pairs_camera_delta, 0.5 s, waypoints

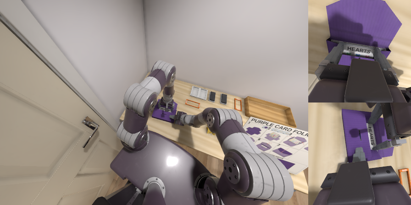R 139 114 836, -52 -1 85, 27 -95 16, 0. L 98 48 897, 0 53 85, 96 25 -15, 94. Base. Camera 1586, 0 -54 -84

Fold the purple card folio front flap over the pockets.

R: position x=+0 y=+4 z=+3 rotation rx=-0.3 ry=+0.0 rz=-0.2 grip=+1 | L: position x=+1 y=-10 z=-11 rotation rx=+5.7 ry=+2.9 rz=-2.4 grip=-40 | base forward=+0 left=+0 turn_left=+0.0
